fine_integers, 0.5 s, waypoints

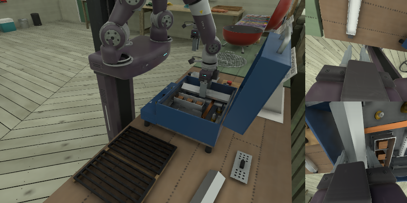R 401 27 146, 1 6 -100, 0 -100 -6, 58. L 201 397 218, 0 0 -100, 0 -100 0, 28. Base. Camera 582 -745 594, -44 70 -56, 85 53 0
40065,2669,14568,-30804,45,-208,5754,20104,39691,21810,31389,16,73,2777,0,0,0

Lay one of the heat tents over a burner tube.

40077,2505,13663,-30619,25,-256,4748,20128,39720,21799,31398,16,74,2777,6,-2,-1
